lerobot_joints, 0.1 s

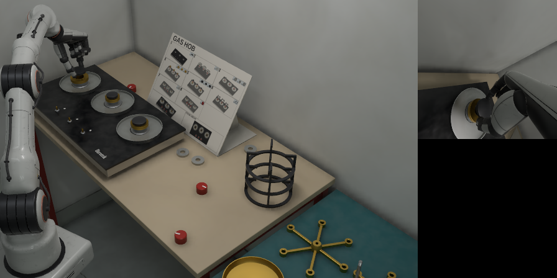R joints -36 42 54 -42 63 4, 747 403 128, 7 -23 -97, 94 34 -2, 32, tips 22 30 177, 21 104 178, 9 64 89, -15 61 80, -31 59 72. Torso joints 367. Base. Camera -591 -940 1187, 69 39 -61, 49 -87 0
{"j1.pos": -35.8, "j2.pos": 42.0, "j3.pos": 53.9, "j4.pos": -42.3, "j5.pos": 62.7, "j6.pos": 3.5, "grip.pos": 24, "thumb_x.pos": 22.1, "thumb_y.pos": 30.2, "thumb_z.pos": 176.7, "index_x.pos": 20.9, "index_y.pos": 104.0, "index_z.pos": 177.8, "middle_x.pos": 9.1, "middle_y.pos": 64.0, "middle_z.pos": 88.6, "ring_x.pos": -14.8, "ring_y.pos": 60.8, "ring_z.pos": 79.6, "little_x.pos": -31.1, "little_y.pos": 59.2, "little_z.pos": 72.4, "t1.pos": 366.8, "forward.pos": 0.0, "left.pos": 0.0, "turn_left.pos": 0.0}

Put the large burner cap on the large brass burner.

{"j1.pos": -35.6, "j2.pos": 41.6, "j3.pos": 54.6, "j4.pos": -42.2, "j5.pos": 62.4, "j6.pos": 3.7, "grip.pos": 13, "thumb_x.pos": 22.4, "thumb_y.pos": 37.6, "thumb_z.pos": 175.7, "index_x.pos": 22.2, "index_y.pos": 97.6, "index_z.pos": 177.1, "middle_x.pos": 9.1, "middle_y.pos": 63.3, "middle_z.pos": 89.0, "ring_x.pos": -15.1, "ring_y.pos": 61.3, "ring_z.pos": 79.1, "little_x.pos": -30.2, "little_y.pos": 58.9, "little_z.pos": 72.9, "t1.pos": 366.9, "forward.pos": -0.1, "left.pos": -0.2, "turn_left.pos": 0.0}
